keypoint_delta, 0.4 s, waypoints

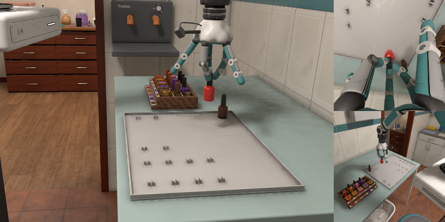R 127 224 960, 1 100 -1, 52 0 85, 10, tips 0 -14 146, 100 -32 140, 8 10 147, -7 10 146, -100 -32 140. Base. Camera 394, 1 33 94, 100 -3 0

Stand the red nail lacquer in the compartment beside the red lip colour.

R484484596504501510494500493t500511494i501500499m495493495r504493496l499500500 B500500500
